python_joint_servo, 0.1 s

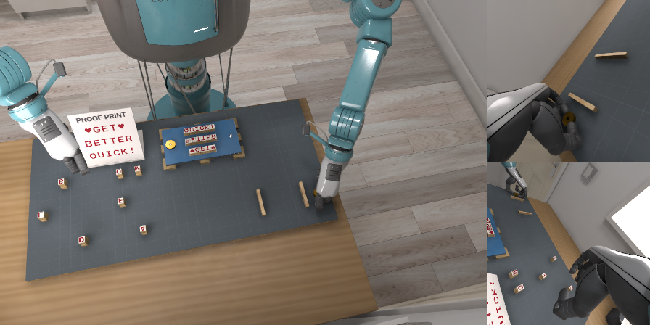R joints 77 71 -73 121 66 -58 29, 480 -271 184, 0 0 -100, 91 41 0, 21, tips 17 22 106, 17 72 107, 6 44 74. L joints 77 45 -97 74 66 -30 22, 605 274 12, 0 0 -100, -94 35 0, 10, tips 17 -29 106, 18 -64 108, 6 -44 65. Torso joints 295. Base. Camera 868 -30 876, -41 14 -90, 22 97 5
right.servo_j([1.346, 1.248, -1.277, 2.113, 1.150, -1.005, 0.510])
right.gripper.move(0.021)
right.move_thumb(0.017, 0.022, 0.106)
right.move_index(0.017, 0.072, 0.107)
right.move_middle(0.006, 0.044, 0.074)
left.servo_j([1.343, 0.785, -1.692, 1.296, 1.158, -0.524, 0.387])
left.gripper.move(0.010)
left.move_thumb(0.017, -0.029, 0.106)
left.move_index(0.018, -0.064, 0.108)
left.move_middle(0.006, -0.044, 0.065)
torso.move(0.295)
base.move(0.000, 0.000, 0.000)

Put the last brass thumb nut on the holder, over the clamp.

right.gripper.move(0.022)
right.move_thumb(0.017, 0.021, 0.106)
right.move_middle(0.006, 0.043, 0.074)
left.servo_j([1.364, 0.804, -1.684, 1.330, 1.159, -0.552, 0.392])
left.gripper.move(0.000)
left.move_thumb(0.017, -0.033, 0.104)
left.move_index(0.019, -0.058, 0.105)
left.move_middle(0.006, -0.044, 0.064)
